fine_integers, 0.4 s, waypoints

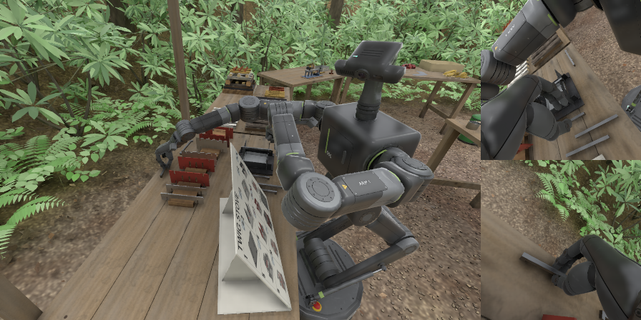R 755 -300 19, 4 -2 -100, 95 -30 4, 3, tips 15 37 124, 23 54 126, 6 55 125, -10 42 56, -22 42 51. L 288 -96 199, -2 -4 -100, 33 94 -4, 24, tips 15 -28 124, 24 -66 125, 6 -66 125, -10 -41 66, -21 -39 59. Base. Camera 577 596 644, -16 -81 -56, -98 18 4
75509,-30022,1945,25047,18341,343,288,1454,3665,12439,2338,5383,12597,591,5523,12508,-984,4224,5611,-2169,4151,5104,28826,-9590,19949,-5280,-30858,637,2361,1509,-2771,12438,2358,-6643,12532,618,-6620,12539,-993,-4050,6577,-2098,-3874,5920,0,0,0

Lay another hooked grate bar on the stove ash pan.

74613,-29986,7714,24741,18778,328,0,1704,5505,11759,2199,4457,12275,546,4760,12122,-997,4252,5600,-2132,4151,5097,28818,-9596,19948,-5279,-30856,645,2354,1517,-2760,12437,2376,-6594,12537,638,-6579,12524,-1006,-4071,6559,-2062,-3879,5922,1,0,0
